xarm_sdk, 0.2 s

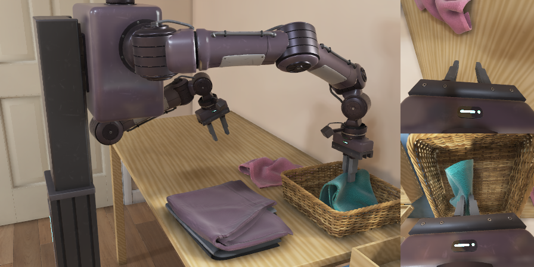R 628 -255 122, 1 -3 -100, 0 100 -3, 9. L 451 210 125, 37 0 -93, -93 0 -37, 40. Base. Camera -202 -1073 623, 38 86 -33, 91 -40 1
right.set_servo_cartesian([628.3, -255.0, 122.0, -178.2, 0.5, -179.8])
right.set_gripper_position(68)
left.set_servo_cartesian([450.9, 209.7, 124.7, -158.2, 0.1, -89.9])
left.set_gripper_position(309)
base.move(0.0, 0.0, 0.0)

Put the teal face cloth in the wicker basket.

right.set_servo_cartesian([628.1, -235.9, 108.9, -177.5, 0.3, -179.6])
right.set_gripper_position(37)
left.set_servo_cartesian([451.1, 210.2, 124.5, -158.2, 0.1, -89.9])
